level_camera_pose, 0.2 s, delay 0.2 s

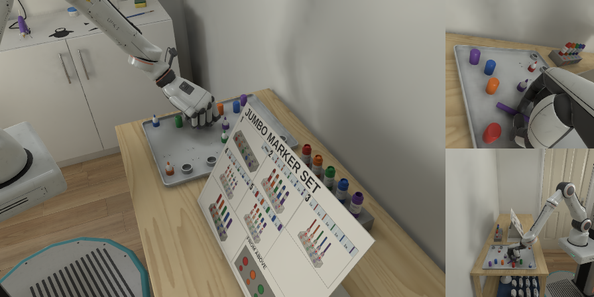R -109 708 980, 6 99 12, 89 0 -45, 0, tips 25 53 154, 26 79 156, 9 63 92, -14 60 82, -31 58 74. Base. Camera 715, -4 64 77, 100 6 0
R473677495506599512589500455000t500500500i500500500m500500500r500500500l500500500 B500500500

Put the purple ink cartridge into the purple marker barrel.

R473674495506599512589500455000t500503499i501498498l501499501
